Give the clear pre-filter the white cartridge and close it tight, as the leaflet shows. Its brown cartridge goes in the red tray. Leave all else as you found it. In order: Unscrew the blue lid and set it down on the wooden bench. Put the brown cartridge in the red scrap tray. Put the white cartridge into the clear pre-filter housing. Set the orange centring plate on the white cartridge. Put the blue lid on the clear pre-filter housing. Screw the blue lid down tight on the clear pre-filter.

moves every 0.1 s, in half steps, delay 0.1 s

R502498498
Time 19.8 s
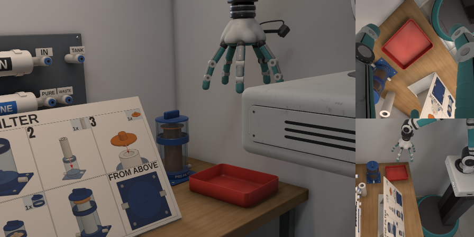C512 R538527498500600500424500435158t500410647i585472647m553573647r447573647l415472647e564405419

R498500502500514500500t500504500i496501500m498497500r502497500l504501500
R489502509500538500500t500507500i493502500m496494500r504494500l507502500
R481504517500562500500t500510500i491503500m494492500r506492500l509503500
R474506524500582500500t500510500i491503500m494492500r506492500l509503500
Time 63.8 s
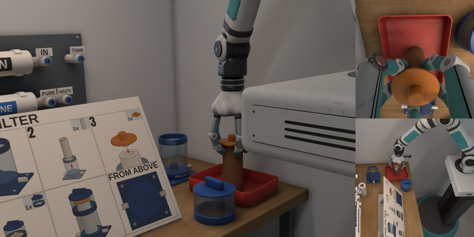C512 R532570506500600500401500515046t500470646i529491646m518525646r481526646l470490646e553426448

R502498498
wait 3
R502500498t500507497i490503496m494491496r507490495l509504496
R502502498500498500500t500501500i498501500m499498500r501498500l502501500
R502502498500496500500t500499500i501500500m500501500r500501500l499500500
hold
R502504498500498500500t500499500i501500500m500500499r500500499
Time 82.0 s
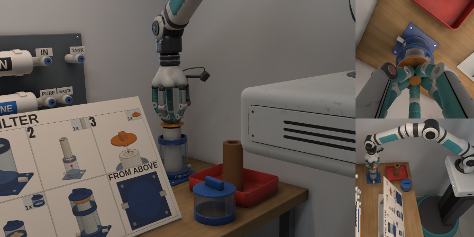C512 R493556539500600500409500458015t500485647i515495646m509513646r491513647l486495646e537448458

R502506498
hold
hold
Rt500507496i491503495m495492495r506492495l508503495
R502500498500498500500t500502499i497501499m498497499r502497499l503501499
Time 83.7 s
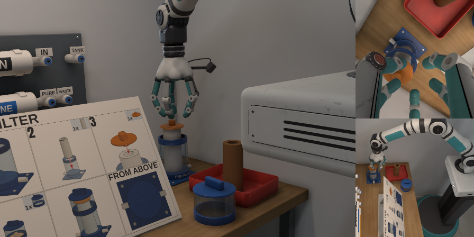C512 R497549527500600501416500446054t500465647i533489646m521528646r479528647l467490646e540436451

R525502428498480500500t500489500i511497500m507510500r493510500l489496500
R525504428500482500500t500489500i511497500m507509500r493509500l489496500
R525504428500482500500t500489500i511496500m507509500r493509500l489496500
R525506428498482500500t500489500i511496500m507509500r493509500l489497500
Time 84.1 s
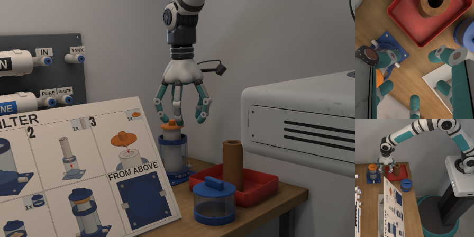C512 R502550511500600500424500435082t500451647i546485646m529539647r471539647l454485646e543425443

R525508430498482500500t500489500i512496500m507510500r493510500l488497500
R525510430500482500500t500491500i510497500m506508500r494508500l490497500
R523512430500482500500t500494500
R523514430500482500500
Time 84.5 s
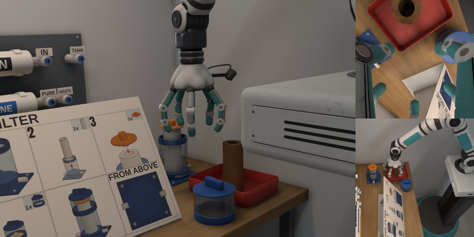C512 R508552495500600500434500425108t500438647i559481646m537550647r463550647l441481646e546418435

R525518430500482500500
R525520432498482500500m500501500r500501500
R525524434498482500500
R523530437500482500500
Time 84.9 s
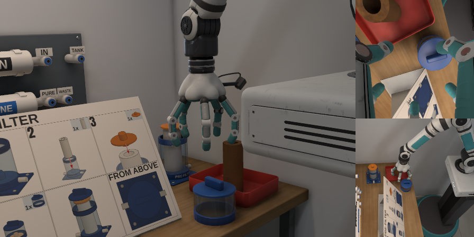C512 R513557480500600500446500416111t500436647i561480646m538551647r463551647l440480646e548414429

R520536447500484500500
R515538457500486500500
R510534475500490500500
R507524488500494500500
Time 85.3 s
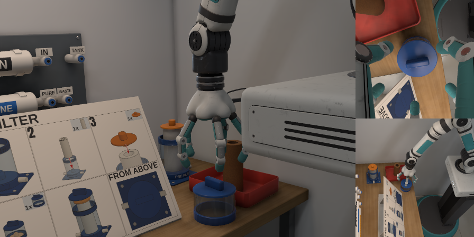C512 R516565469500600500456500410112t500436647i561480646m537552647r463552647l440480646e546414428

R504512494
R502502498500498500500
hold
hold
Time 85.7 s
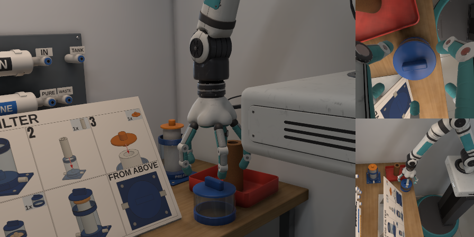C512 R516568469500600500458500409112t500436647i561480646m537552647r463552647l440480646e545415430

R504518502t500501500i498501500m499499500r501499500l502501500
R506540502t500505500i493502500m496494500r504494500l507502500
R506554502t500501500i498500500m499499500r501499500l501500500
R504558500t500501500
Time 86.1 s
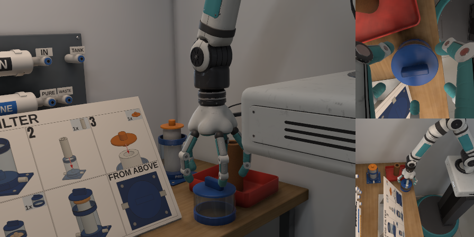C512 R517574469500600500458500409105t500439647i557481646m535549647r465549647l443482646e543418433

R502552498t500499500
R502540498
R502522498i501500500
hold
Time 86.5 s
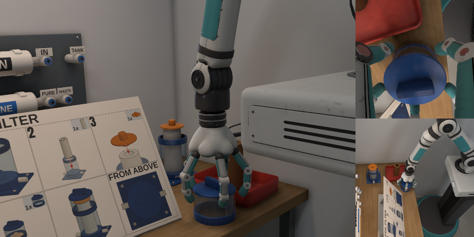C512 R517584469501600500458500409108t500438647i558481646m536550647r464550647l441481646e538425440

hold
hold
R502498500t500502500i498501500m499499500r501499500l502501500
Rt500505500i495502500m497496500r503496500l505502500
Rt500508500i492503500m495493500r505493500l508503500
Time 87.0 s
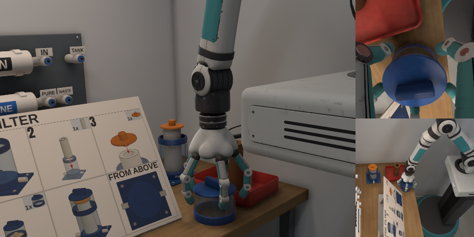C512 R517584469500600500458500409106t500439647i558481646m536550647r464550647l442481646e538426440

Rt500510500i490503500m494491500r506491500l510503500
Rt500511500i490503500m494491500r506491500l510503500
Rt500506499i491503499m495493499r505493499l509503499
Rt500514497i478507495m487482495r513482495l521507495
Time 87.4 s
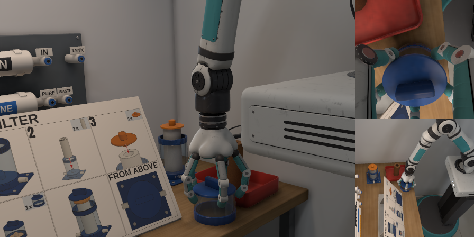C512 R517584469500600500458500409088t500449647i549484646m530542647r469542647l451484646e538426440

Rt500524492i466511488m479471488r521471488l534511488
Rt500526492i464512487m478469487r522469487l536512487
hold
Rr522470487
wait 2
R502476500
R502452502
R499434510500494502500
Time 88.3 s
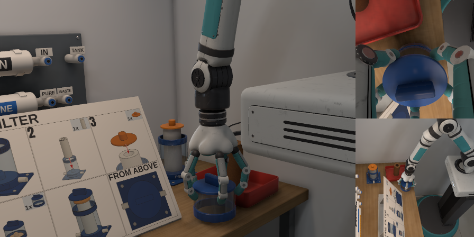C512 R517581469500600500458500409086t500450646i549484646m530542646r470542646l452485646e538425439

R494426522498488500500
R487424543498484500500
R481426563500480500500
R479430573500478500500
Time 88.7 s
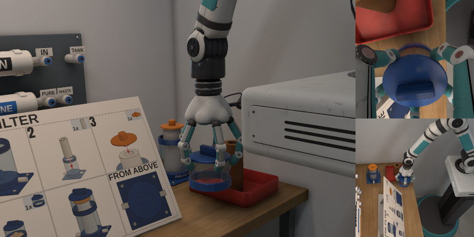C512 R514565476500600500467500406086t500450646i549484646m530542646r470542646l452485646e545417432

R477434574500478500500
R476438576500478500500
R476438578500478500500
R476440578500478500500
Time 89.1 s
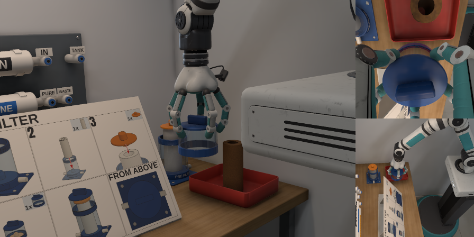C512 R509551493500600499484499401086t500450646i549484646m530542646r470542646l452485646e547416432

R476444580502478500500
R474448582502478500500i465513487m479469487
R474450582500478500500
R474454586500478500500
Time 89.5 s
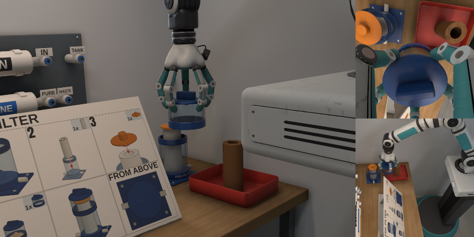C512 R502539512500600500501500400086t500450646i549484646m530542646r470542646l452485646e546420437

R473460588502478502500
R471472590502478502500
R472490588500478500500
R479526565500482500500
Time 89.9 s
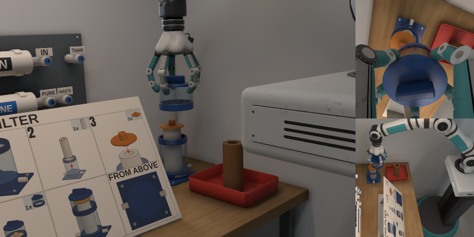C512 R496532531500600499518499402086t500450646i549484646m530542646r470542646l452485646e542430447

R489556539502486500500
R497566516
R500566502502498502500
R502556498
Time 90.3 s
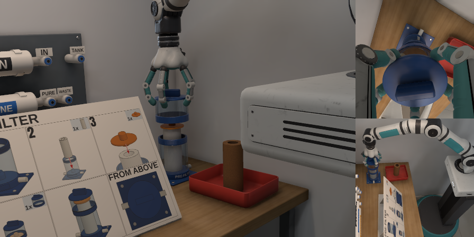C512 R493545539501600499527499404086t500450646i549484646m530542646r470542646l452485646e538443456

R502542498
R502522498
hold
hold
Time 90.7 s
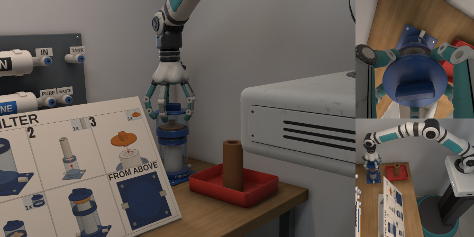C512 R493553539500600499527500404086t500450646i549484646m530542646r470542646l452485646e537447458

hold
R500500498
R500504498
R500508498
R500508498
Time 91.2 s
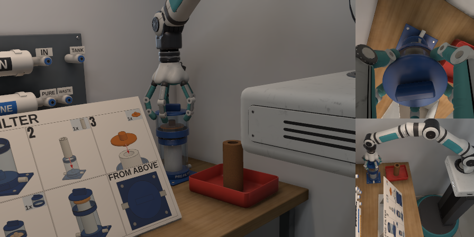C512 R493553539500600500527500404086t500450646i549484646m530542646r470542646l452485646e537447458

R502506498
R502506498
R502506498
hold
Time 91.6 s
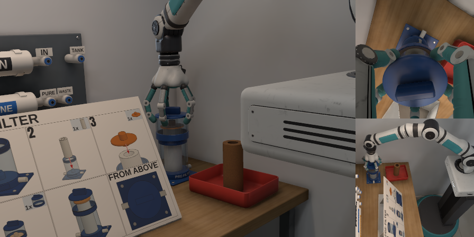C512 R493556539500600500527500404086t500450646i549484646m530542646r470542646l452485646e537448458

hold
R502500498500510500500
R502500498500522500500
R502500498500536500500
